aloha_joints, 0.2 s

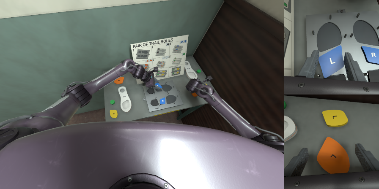R joints 6 49 -28 101 -15 -83 -71, 496 -409 912, 34 -59 -73, -87 -49 0, 87. L joints 47 17 -62 75 -56 -10 -144, 507 -103 935, 5 -68 -73, -100 -8 0, 47. Torso joints 843. Base. Camera 119 1 1533, 45 2 -89, 4 -100 0
[0.822, 0.304, -1.080, 1.310, -0.983, -0.176, -2.520, 0.42, 0.107, 0.850, -0.496, 1.764, -0.268, -1.440, -1.238, 0.79, 0.843, 0.000, 0.000, 0.000]

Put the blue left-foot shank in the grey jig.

[0.877, 0.231, -1.129, 1.156, -1.017, -0.079, -2.635, 0.40, 0.106, 0.851, -0.497, 1.766, -0.267, -1.442, -1.237, 0.79, 0.842, 0.000, 0.000, 0.000]
